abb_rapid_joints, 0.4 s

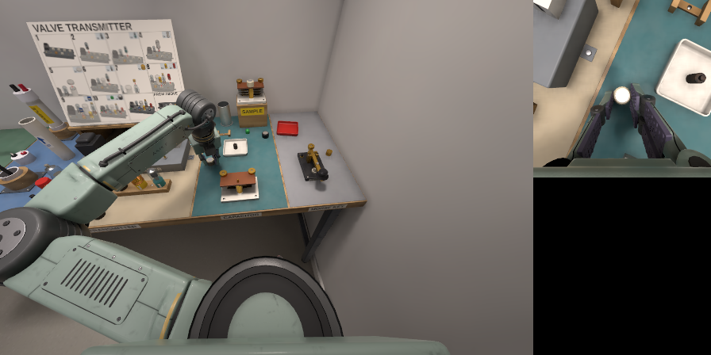R joints -79 95 81 114 -82 -89 115, 706 201 26, 27 15 -95, 50 -87 0, 26. Torso joints 607. Base. Camera 233 -1 482, 64 -1 -76, -1 -100 0
MoveAbsJ [-78.8,95.3,80.6,113.6,-82.4,-88.8,115.0], vmax, fine, tool0;
g_MoveTo 26.2;
Set_torso [606.9];
Set_base [0.0,0.0,0.0];

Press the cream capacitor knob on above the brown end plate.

MoveAbsJ [-78.9,97.2,76.6,112.9,-85.4,-91.1,116.1], vmax, fine, tool0;
g_MoveTo 0.8;
Set_base [-0.1,0.1,0.0];
